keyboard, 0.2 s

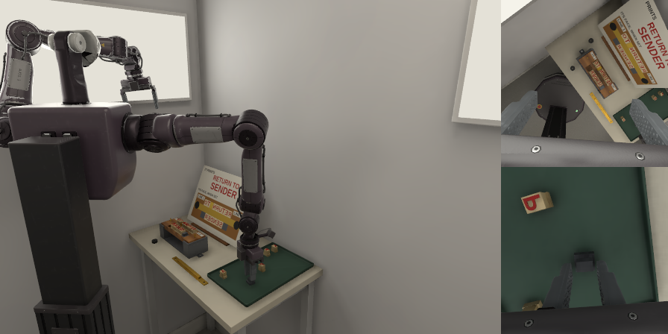R -8 697 1015, 0 100 0, 52 0 -86, 28. L -456 126 1364, 10 99 12, 99 -10 3, 110. Base. Camera 738, 0 28 96, 100 1 0

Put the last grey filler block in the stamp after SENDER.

R> f8
